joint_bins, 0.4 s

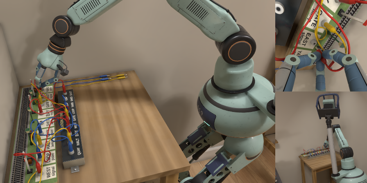R joints 16 36 78 23 28 -33, 670 -165 92, 51 -1 -86, 86 0 51, 5, tips 0 -9 145, 11 5 146, -10 4 146. Torso joints 193. Base. Camera 557 744 612, -24 -80 -55, -96 29 0

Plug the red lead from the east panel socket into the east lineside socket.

127 132 122 118 136 139 0 128 128 128 128 128 128 128 128 128 128 128 128 128
